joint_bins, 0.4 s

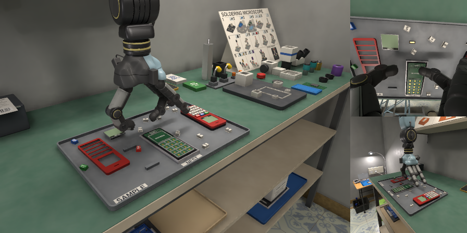R joints 39 73 0 103 -8 4 80, 504 -361 47, 0 -1 -100, -36 -93 1, 47, tips 0 -37 159, 30 123 158, 0 34 161, -30 122 159. Torso joints 852. Camera 170 102 345, 41 -80 -44, -89 -46 0

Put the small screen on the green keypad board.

115 135 134 106 117 145 153 77 128 129 129 128 129 128 128 128 127 128 128 128 128
